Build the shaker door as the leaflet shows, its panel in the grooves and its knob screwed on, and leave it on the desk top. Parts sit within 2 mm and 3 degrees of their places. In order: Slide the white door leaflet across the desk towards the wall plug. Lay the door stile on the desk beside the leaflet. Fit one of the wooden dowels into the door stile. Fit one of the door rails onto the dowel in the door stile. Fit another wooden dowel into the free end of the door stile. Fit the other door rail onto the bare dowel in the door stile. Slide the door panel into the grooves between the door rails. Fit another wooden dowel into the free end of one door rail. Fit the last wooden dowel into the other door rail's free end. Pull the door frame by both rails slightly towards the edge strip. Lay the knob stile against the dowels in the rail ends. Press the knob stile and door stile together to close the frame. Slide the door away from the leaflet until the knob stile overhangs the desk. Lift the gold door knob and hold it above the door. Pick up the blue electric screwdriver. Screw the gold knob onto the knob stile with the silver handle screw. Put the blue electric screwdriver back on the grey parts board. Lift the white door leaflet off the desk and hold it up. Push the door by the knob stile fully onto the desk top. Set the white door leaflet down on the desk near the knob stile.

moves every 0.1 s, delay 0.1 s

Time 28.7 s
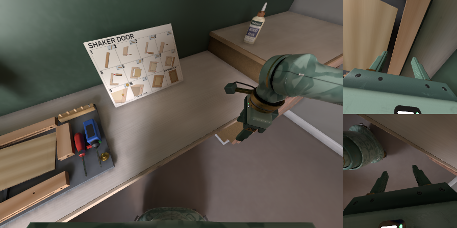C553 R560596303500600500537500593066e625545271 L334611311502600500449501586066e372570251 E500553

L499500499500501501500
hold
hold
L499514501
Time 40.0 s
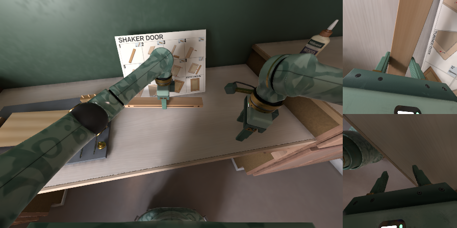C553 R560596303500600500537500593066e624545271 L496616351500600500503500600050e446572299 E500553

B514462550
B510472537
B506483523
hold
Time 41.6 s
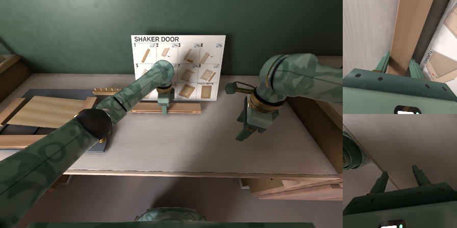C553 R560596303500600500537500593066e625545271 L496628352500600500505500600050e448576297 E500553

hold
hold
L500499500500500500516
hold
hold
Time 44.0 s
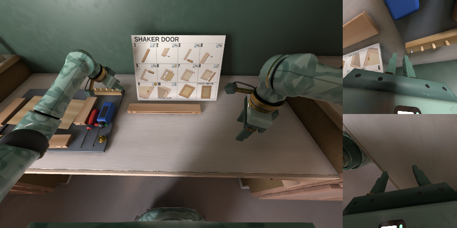C553 R560596303500600500537500593066e625545271 L437611375524587543418495556018e406581285 E500553

L467497511505485493500
L480498507503491496500
L491498503502496499500
L497499500501498500500
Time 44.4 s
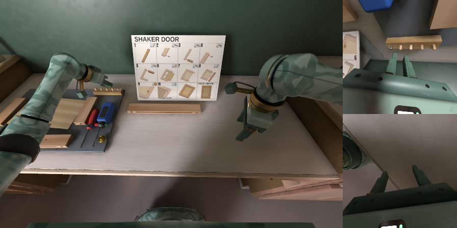C553 R560596303500600500537500593066e625545271 L424609380522582553408500539018e401581282 E500553

L500499499
hold
hold
L504510500
L506520501500499500500
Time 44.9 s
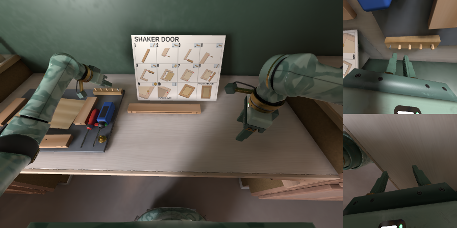C553 R560596303500600500537500593066e625545271 L424609380522582553408500538018e401581281 E500553

L505524501
L502519500
L500511499
hold
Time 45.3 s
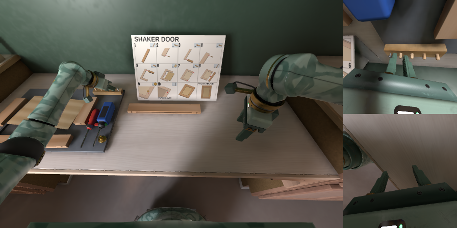C553 R560596303500600500537500593066e625545271 L426618380521582553407500537018e403584281 E500553

hold
hold
L499502499500500500482
Le503503500
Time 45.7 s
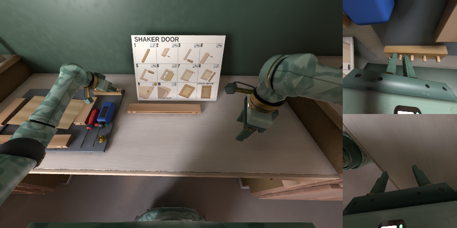C553 R560596303500600500537500593066e625545271 L426618380522582554407500537013e403584280 E500553

hold
hold
hold
hold
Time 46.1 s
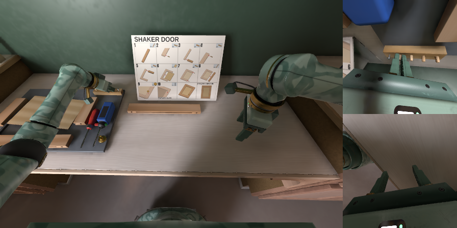C553 R560596303500600500537500593066e625545271 L426618380522581554407500537006e403585280 E500553

hold
hold
hold
hold
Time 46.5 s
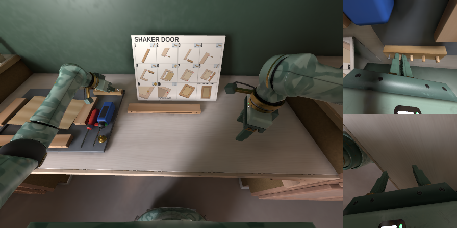C553 R560596303500600500537500593066e625545271 L426618380522581554407500537006e403585280 E500553

hold
hold
R484505515502497500460 L500493499
R468511531503495499460 L500482499
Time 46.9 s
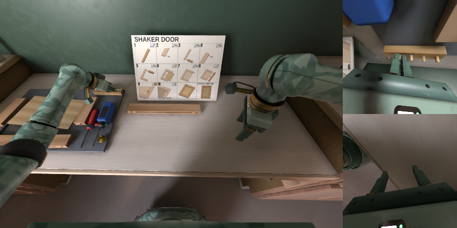C553 R560596303500600501536499593063e625545271 L426618380522581554407500537006e403585280 E500553

R459514539504493499460 L501471499500501501500
R459513538504493499474 L504468497500504503500
R459512537505493500500 L512477491500510509500
R459513538505493500500 L521491487501517515500
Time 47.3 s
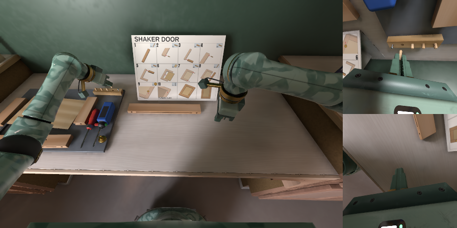C553 R544602319502600505527495596000e611549285 L427607379521582553409497541006e402582282 E500553

R459513539505493500500 L527502484501522520500
R459513539505493500500 L529505482502524522500
R459513539505493500500 L530505481502525522500
R459513538506493500500 L530506481502525522500
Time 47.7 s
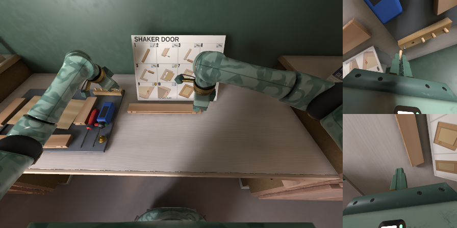C553 R528608335502599511517489598000e593555295 L438608372512585551430471566006e402582282 E500553

R459513538506493500500 L530506482502525522500
R460513538505493500500 L530506482502525522500
R459512539505493500500 L530505483503525522500
R461512536505493500500 L530505483503525521500
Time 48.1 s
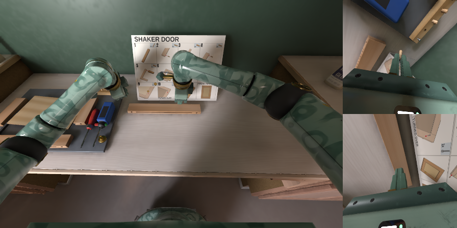C553 R512614352501599516508484598000e573559300 L450610364504586551471452583006e404583282 E500553

R475508523 L530504483504525521500
R491502509503498500500 L531504482504525522500
L532504482504524522500
L532504483504524522500
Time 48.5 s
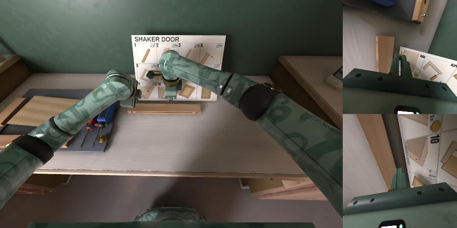C553 R504616360501598520502480598000e557560301 L463613357497582557518445581006e408585283 E500553

L531504484505524522500
L531504484505525522500
L532504483506525522500
L532504483506524522500
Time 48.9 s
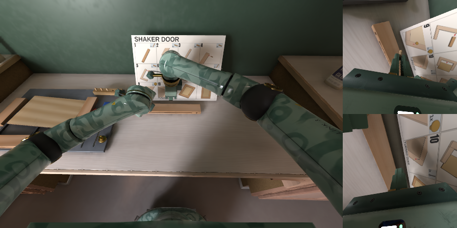C553 R504616360501598521502479598000e558560301 L475614350493576565561452563006e414586286 E500553

L533504483506524522500
L533504483506524522500
L533504483507524522500
L534503482507524522500
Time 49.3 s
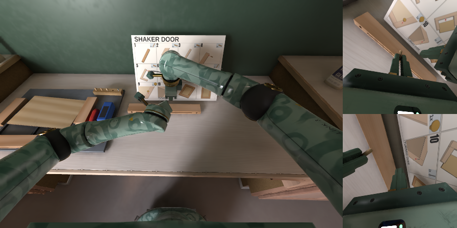C553 R504616360501598521502479598000e558560301 L489616343495567574590471532006e420586288 E500553

L535503482507523522500
L532503484507522520500
L520503489504514513500
hold
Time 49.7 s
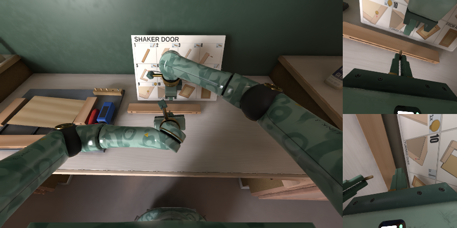C553 R503616360500598521502479598000e558560301 L502618336501557582600498499006e428585291 E500553

L501500499500501500500
hold
hold
hold
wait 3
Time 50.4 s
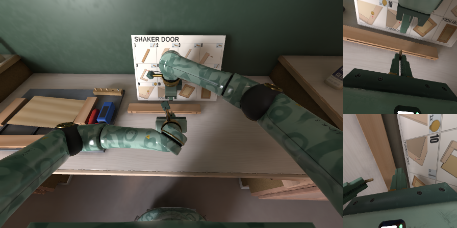C553 R503616360500598521502479598000e558560301 L503618335502557582600500497006e429584292 E500553

R500499499
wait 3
B500503500
B500512499
B501526498
B501539498
